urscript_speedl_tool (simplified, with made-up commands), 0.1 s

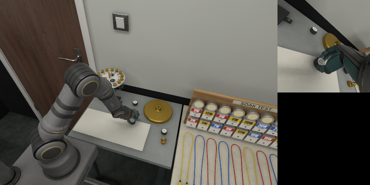R -26 812 613, 0 100 0, 73 0 68, 23, tips 13 21 104, 21 56 105, 6 57 105. Base. Camera 847, 1 69 72, 100 -1 0

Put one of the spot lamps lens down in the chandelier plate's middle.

speedl(in_tool([-0.001, -0.004, -0.004, 0.00, 0.00, 0.00]), a=5)
rq_move(229)
set_thumb([0.000, 0.000, 0.000])
set_index([0.000, 0.000, 0.000])
set_middle([0.000, 0.000, 0.000])
set_base([0.000, 0.000, 0.00])
